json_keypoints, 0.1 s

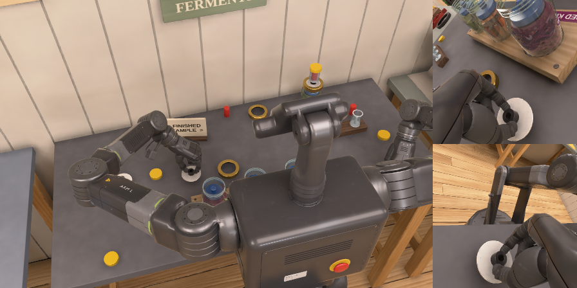R 228 -446 47, 0 0 -100, -78 62 0, 7, tips 15 32 124, 15 64 126, 7 43 67, -10 40 60, -21 39 54. L 434 187 48, 0 0 -100, 38 92 0, 8, tips 15 -30 124, 15 -62 126, 7 -44 67, -10 -40 59, -21 -40 54. Base. Camera -426 250 1134, 65 -12 -75, -23 -97 -5
{"right": {"points": [228.1, -446.0, 167.5, 238.9, -454.7, 47.5, 217.8, -437.9, 47.5], "thumb": [15.2, 31.7, 124.5], "index": [15.0, 64.1, 125.6], "middle": [6.5, 43.5, 67.3], "ring": [-9.7, 40.2, 60.0], "little": [-21.1, 39.5, 54.3]}, "left": {"points": [434.0, 187.5, 167.7, 439.3, 199.8, 47.6, 428.8, 174.3, 47.7], "thumb": [14.8, -30.2, 124.3], "index": [15.3, -61.6, 125.5], "middle": [6.5, -44.1, 67.0], "ring": [-9.8, -40.5, 59.0], "little": [-21.3, -39.8, 53.7]}, "base": [0.0, 0.0, 0.000]}

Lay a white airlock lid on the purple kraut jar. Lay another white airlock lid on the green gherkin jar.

{"right": {"points": [232.4, -421.0, 206.3, 240.2, -427.7, 86.4, 225.1, -414.6, 86.3], "thumb": [15.4, 37.8, 123.0], "index": [15.4, 58.0, 124.3], "middle": [6.5, 43.4, 66.0], "ring": [-9.8, 41.3, 58.9], "little": [-20.8, 40.8, 53.0]}, "left": {"points": [430.5, 186.4, 217.0, 434.6, 195.3, 97.0, 426.4, 177.0, 97.0], "thumb": [16.2, -44.1, 119.9], "index": [17.4, -47.4, 121.1], "middle": [6.5, -44.1, 64.8], "ring": [-9.9, -41.4, 56.9], "little": [-21.2, -40.6, 52.2]}, "base": [0.0, 0.1, 0.000]}
